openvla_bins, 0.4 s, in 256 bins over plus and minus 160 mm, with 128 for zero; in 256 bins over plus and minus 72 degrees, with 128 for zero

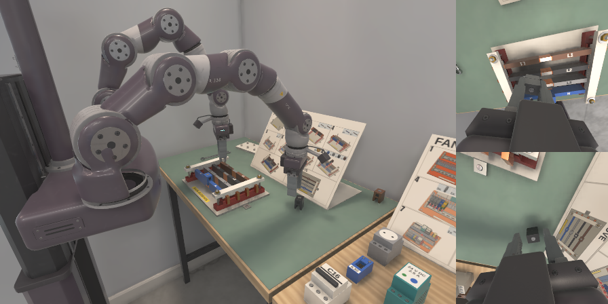R 220 120 815, 6 92 38, 50 -36 79, 46. L -22 3 976, 6 92 38, 18 37 -91, 28. Base. Camera 1361, -6 -92 -38

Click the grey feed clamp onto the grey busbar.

128 128 128 128 128 128 124 119 156 97 126 98 116 0 128 128 128
